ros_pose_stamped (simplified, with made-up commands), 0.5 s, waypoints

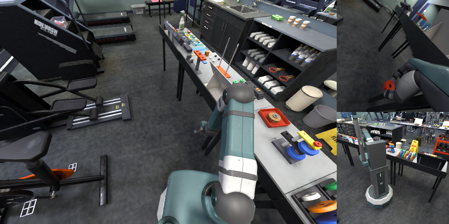R 539 17 735, 0 0 -100, 100 0 0, 13, tips 14 27 124, 16 66 125, 7 45 63. Base. Head 11 53. Camera 13 187 1612, 60 12 -79, 19 -98 0
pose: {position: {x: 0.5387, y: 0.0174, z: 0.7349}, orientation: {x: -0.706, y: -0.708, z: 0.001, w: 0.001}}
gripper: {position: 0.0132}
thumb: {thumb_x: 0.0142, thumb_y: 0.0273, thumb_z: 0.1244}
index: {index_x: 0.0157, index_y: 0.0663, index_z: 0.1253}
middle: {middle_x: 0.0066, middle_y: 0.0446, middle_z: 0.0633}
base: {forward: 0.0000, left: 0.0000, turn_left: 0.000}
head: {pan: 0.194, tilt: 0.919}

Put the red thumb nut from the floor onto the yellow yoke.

pose: {position: {x: 0.5390, y: 0.0172, z: 0.7501}, orientation: {x: -0.706, y: -0.708, z: 0.001, w: 0.001}}
gripper: {position: 0.0000}
thumb: {thumb_x: 0.0162, thumb_y: 0.0413, thumb_z: 0.1204}
index: {index_x: 0.0174, index_y: 0.0525, index_z: 0.1214}
middle: {middle_x: 0.0067, middle_y: 0.0447, middle_z: 0.0632}
